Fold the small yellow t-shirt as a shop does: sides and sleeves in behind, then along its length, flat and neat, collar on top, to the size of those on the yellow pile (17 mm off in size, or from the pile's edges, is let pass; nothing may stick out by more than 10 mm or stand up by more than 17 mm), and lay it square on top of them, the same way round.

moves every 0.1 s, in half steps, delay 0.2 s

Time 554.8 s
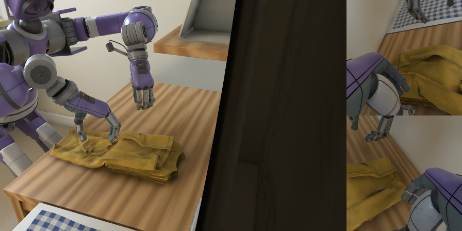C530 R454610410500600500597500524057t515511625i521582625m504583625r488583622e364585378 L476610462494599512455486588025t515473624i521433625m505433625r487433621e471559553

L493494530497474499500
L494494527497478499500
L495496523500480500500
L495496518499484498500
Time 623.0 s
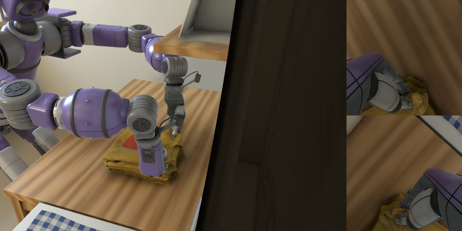C530 R499633410521562576492578438000t515537625i521552626m503549626r487547622e415583399 L508632447487561422481421441000t514462625i521447626m504447626r488453622e471576534

R489488499496500495500 L490490503500500494500
R488484502493498492500 L487486504501500491500
R486480502493498490500 L485482507503500489500e500474515
R482480504493500490500 L483478505504500486500
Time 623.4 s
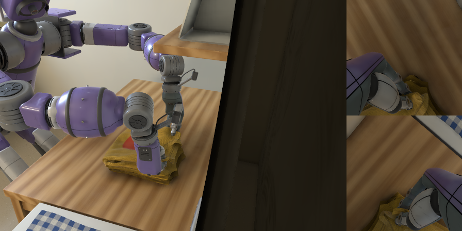C530 R497630410524563574495577436000t515537625i521552626m503549626r487547622e411582394 L506630448490562422477423441000t514462625i521447626m504447626r488453622e471574537

R480478502492500488500 L480478504504502486500
R478480503492498488500 L481482506502502487500
R480482504492498488500 L481482506501502485500
R481486506492498488500 L480484504501502485500
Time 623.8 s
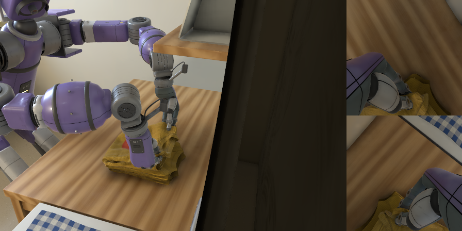C530 R493626410530565570502573431000t515537625i521552626m503549626r487547622e403581387 L502626449496565424468427439000t515462625i521447626m504447626r488453622e471569540

R480488504496498487500 L480488504500502487500
R480490504498496488500 L479490507498504488500
R478492505500494487500 L479492507496506487500
R477492505501492485500 L479492507491506486500
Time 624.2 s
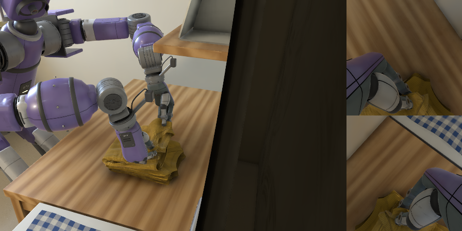C530 R489623411535565568510569429000t516537625i521552626m503549626r487547622e395581382 L498623450501565424460431440000t515462625i521446627m504447626r488453622e470566543

R478494503503492484500 L479494507490508489500
R480494502504490486500 L481494506491508490500
R486496502503492491500 L485496505494508494500
R492498502502496493500 L490498503496506495500e498496513
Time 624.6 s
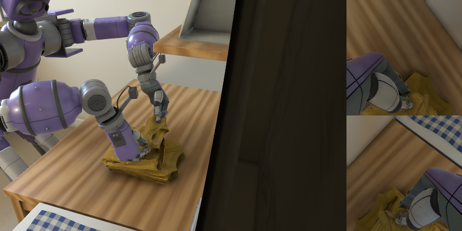C530 R484621412537560571522569431000t516538625i521552626m503549626r487547622e387582378 L493621452503560420450432447000t515462625i521447627m504447626r488453622e470567549

Re492494496 Le497494505
R498500501
L500500500
hold
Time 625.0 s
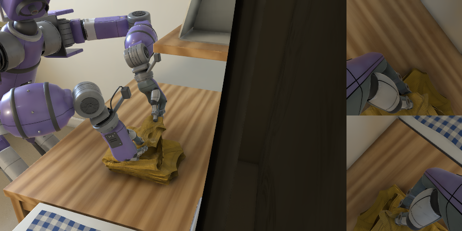C530 R483621413538558572526568432000t516538625i521552626m503549626r487547622e385582377 L492621452503558419447432450000t515462625i521447627m504447626r488453622e469566551

hold
hold
R506502498499502504500 L506502498503498503500
R512504498497506509500 L513504496504494507500
R520506498496508514500 L521508493508490512500
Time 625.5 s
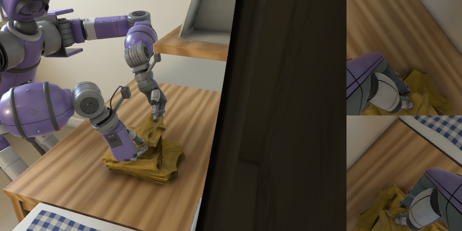C530 R483621413538558572524569431000t516538625i521552626m503549626r487547622e386582377 L493621452502559419448432449000t515462625i521447627m504447626r488453622e470566550

R528508495497510518500 L527510491511490515500
R529510493498510520500 L527510491509492516500
R527512493500508519500 L527510491507492517500
R527514493505504517500 L525512494503494516500
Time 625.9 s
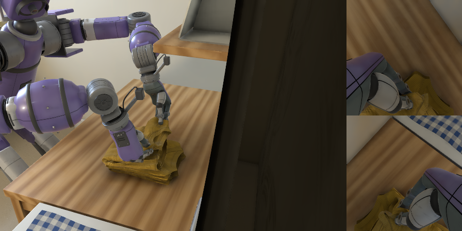C530 R489623411535565568511569429000t516538625i521552626m503549626r487547622e395580382 L498623450501564423459430441000t515462625i521446627m504447626r488453622e470566544

R525514494509502514500 L525514494501498516500
R523516495509502514500 L525516494499498515500
R522514495508502512500 L523516495496498514500
R518512496505502509500 L516512497497500511500
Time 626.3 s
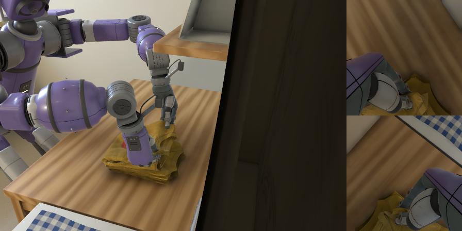C530 R494626410528565571501574432000t516538625i521552626m503549626r487547622e404581389 L503626449495565424470427439000t515462625i521446627m504447626r488453622e471569539

R512508498504502505500 L510506499498500507500
L504504501499500504500
R499502498501500502500
R500500500 L500500500
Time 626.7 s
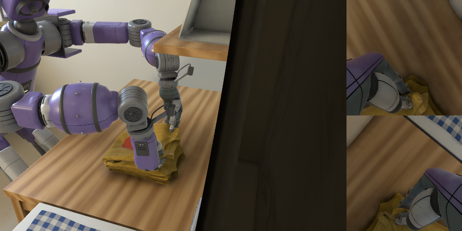C530 R497628410526564573496576435000t516538625i521552626m503549626r487547622e409581392 L506628449491563423475424440000t515462625i521447627m504447626r488453622e471572537

hold
Lm501500498r500493500
Lm501492500r501493500
Lm501492500r501493500
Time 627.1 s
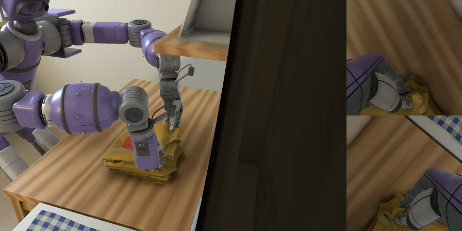C530 R497628410525564573496576435000t516538625i521552626m503549626r487547622e409581393 L506628449491563423475424440000t515461625i521447627m504446626r488452622e471572537

Lm500492499r501493499
Lm500492499r501492500
Lm500492499r500491500
Lm500491499r500490501
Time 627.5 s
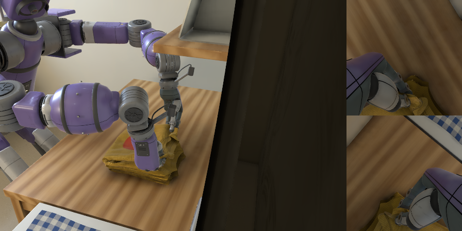C530 R497628410525564573496576435000t516538625i521552626m503549626r487547622e409581393 L506628449491563423475424440000t510454623i522445627m504433626r489440621e471572537

Lm500490499r499489501
Lm499489500r500489500
Lm499490500r499489500
Lr500489499
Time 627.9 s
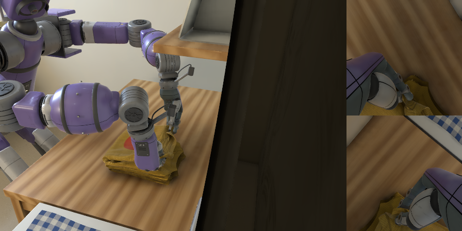C530 R497628410526564573496576435000t516538625i521552626m503548626r487547622e409581393 L506628448491563423475424440000t509435614i520460621m504420625r488427623e471572537

Lr499489499
hold
hold
hold
